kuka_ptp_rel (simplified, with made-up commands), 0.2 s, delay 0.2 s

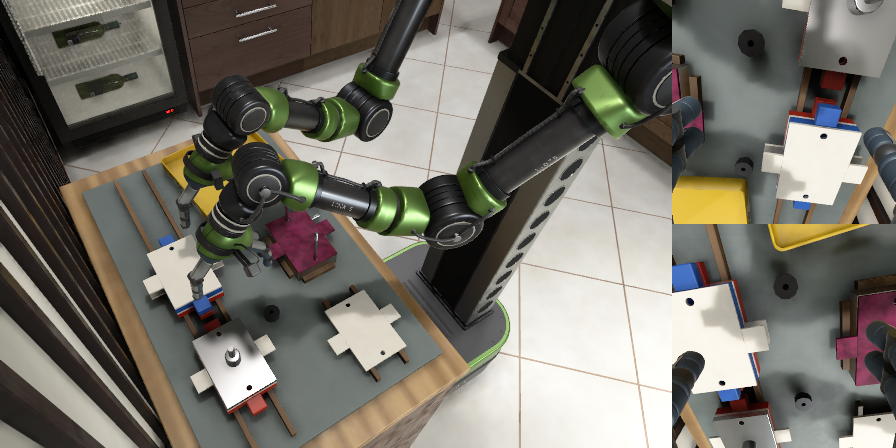R joints -10 19 107 -7 -87 -169, 604 -142 1013, -1 2 -100, -100 5 1, 115, tips 0 -67 145, 12 65 147, -12 66 147. L joints -23 31 88 -15 -83 -155, 645 1 1012, -2 -4 -100, 100 7 -2, 115, tips 0 67 145, 12 -65 147, -12 -65 146. Torso joints 667. Base. Camera 784 466 1783, -37 -48 -80, -84 54 6

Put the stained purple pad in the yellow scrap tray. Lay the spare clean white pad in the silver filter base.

R: PTP_REL {A1 -3.62, A2 -4.87, A3 6.15, A4 -2.69, A5 -1.90, A6 0.49}
L: PTP_REL {A1 1.84, A2 -5.22, A3 7.91, A4 -0.28, A5 -2.17, A6 -2.78}
L: GRIP(115.2)
